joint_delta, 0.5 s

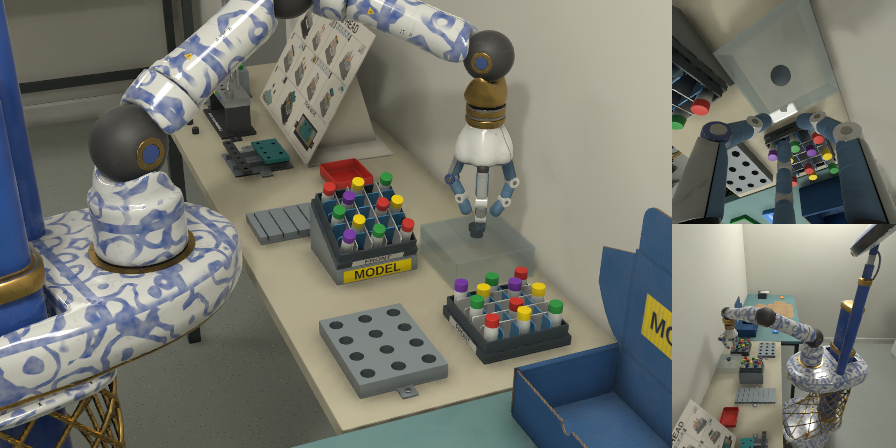R joints -9 56 -64 86 52 71 13, 521 -254 131, 0 -1 -100, 25 -97 1, 34, tips 0 -25 147, 22 12 147, -21 13 147. Torso joints 525. Base. Camera -450 -1193 818, 52 71 -47, 80 -60 -2

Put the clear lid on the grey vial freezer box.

R473544518456521498563500t500500500i501500501m499501500 B500500500
